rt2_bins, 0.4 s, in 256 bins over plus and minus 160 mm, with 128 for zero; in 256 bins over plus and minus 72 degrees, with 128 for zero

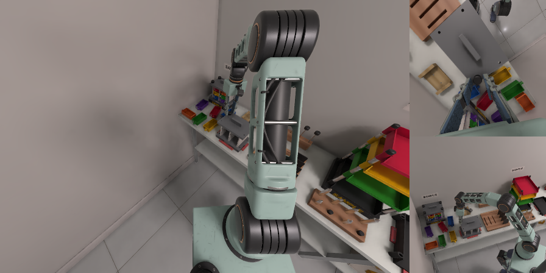R 591 -46 135, 0 1 -100, -35 94 0, 33. Base. Camera -5 131 648, 63 -3 -78, -6 -100 0

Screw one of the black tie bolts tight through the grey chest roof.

0 128 128 128 128 128 218 195 128 128 128
